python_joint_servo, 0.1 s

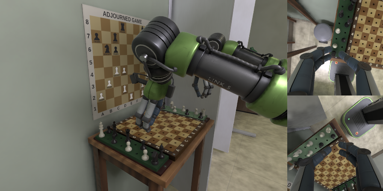R joints -10 -4 118 -23 -88 -143, 451 -192 123, -10 4 -99, -84 52 11, 17, tips 0 -18 146, 12 16 146, -12 16 146. L joints 10 -3 115 42 -100 89, 489 217 124, 25 2 -97, 5 -100 0, 17, tips 0 18 146, 12 -16 147, -12 -16 147. Torso joints 682. Base. Camera 263 560 327, 55 -79 -28, -82 -57 0
right.servo_j([-0.171, -0.077, 2.068, -0.393, -1.537, -2.501])
right.gripper.move(0.017)
right.move_thumb(0.000, -0.018, 0.146)
right.move_index(0.012, 0.016, 0.146)
right.move_middle(-0.012, 0.016, 0.146)
left.servo_j([0.178, -0.046, 1.999, 0.732, -1.742, 1.561])
left.gripper.move(0.017)
left.move_thumb(0.000, 0.018, 0.146)
left.move_index(0.012, -0.016, 0.147)
left.move_middle(-0.012, -0.016, 0.147)
torso.move(0.682)
base.move(0.000, 0.000, 0.000)

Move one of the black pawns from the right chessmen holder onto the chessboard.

right.servo_j([-0.170, -0.080, 2.060, -0.392, -1.525, -2.498])
right.move_thumb(0.000, -0.017, 0.146)
right.move_index(0.012, 0.017, 0.146)
right.move_middle(-0.012, 0.017, 0.146)
left.servo_j([0.176, -0.049, 1.990, 0.730, -1.733, 1.555])
torso.move(0.657)
